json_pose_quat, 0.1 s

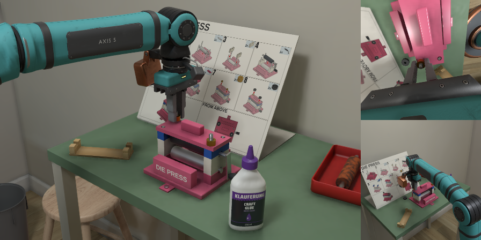R 650 -311 132, 0 0 -100, -97 26 0, 20. Camera -274 -767 578, 82 40 -41, 43 -90 -1
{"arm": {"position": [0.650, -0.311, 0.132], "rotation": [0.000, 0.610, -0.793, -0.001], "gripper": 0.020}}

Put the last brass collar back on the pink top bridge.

{"arm": {"position": [0.651, -0.311, 0.127], "rotation": [0.000, 0.610, -0.793, 0.000], "gripper": 0.012}}
